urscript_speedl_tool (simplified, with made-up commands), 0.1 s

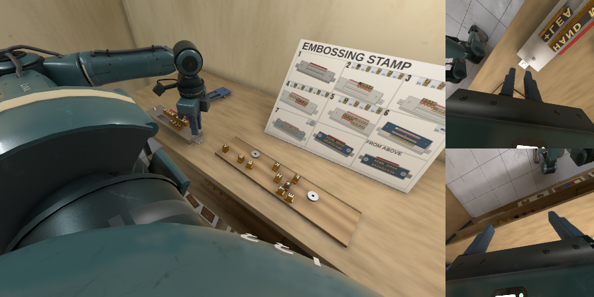R 438 185 -236, 0 100 0, -65 0 76, 110. L -81 374 436, 0 100 0, 23 0 97, 19. Base. Head 49 47. Camera 442, 0 73 68, 100 0 0

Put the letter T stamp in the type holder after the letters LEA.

right: speedl(in_tool([0.000, 0.000, 0.000, 0.00, 0.00, 0.00]), a=5)
right: rq_move(0)
left: speedl(in_tool([-0.235, -0.152, 0.000, -0.04, 0.01, -1.04]), a=5)
left: rq_move(211)
set_base([0.000, 0.000, 0.00])
set_head([0.00, 0.00])
